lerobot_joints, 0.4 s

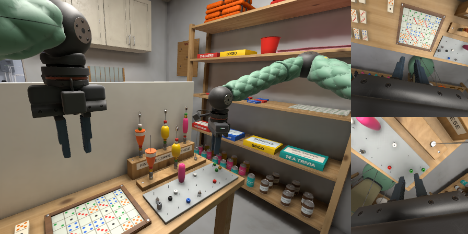R joints 115 37 -114 123 102 -72 24, 610 -67 113, 0 0 -100, 84 -54 0, 24. L joints -45 105 62 125 108 -97 51, 568 410 257, 0 0 -100, 5 -100 0, 24. Torso joints 538. Camera 215 438 401, 77 -58 -25, -60 -80 3
{"right_j1.pos": 115.0, "right_j2.pos": 36.5, "right_j3.pos": -113.5, "right_j4.pos": 123.4, "right_j5.pos": 102.2, "right_j6.pos": -72.5, "right_j7.pos": 23.5, "right_grip.pos": 22, "left_j1.pos": -44.8, "left_j2.pos": 105.2, "left_j3.pos": 62.2, "left_j4.pos": 125.0, "left_j5.pos": 108.1, "left_j6.pos": -96.5, "left_j7.pos": 51.2, "left_grip.pos": 22, "t1.pos": 537.8}

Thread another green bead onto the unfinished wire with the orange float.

{"right_j1.pos": 111.4, "right_j2.pos": 37.8, "right_j3.pos": -115.5, "right_j4.pos": 124.8, "right_j5.pos": 97.1, "right_j6.pos": -70.5, "right_j7.pos": 19.6, "right_grip.pos": 22, "left_j1.pos": -44.9, "left_j2.pos": 105.2, "left_j3.pos": 62.1, "left_j4.pos": 125.1, "left_j5.pos": 107.9, "left_j6.pos": -96.5, "left_j7.pos": 51.2, "left_grip.pos": 22, "t1.pos": 539.6}
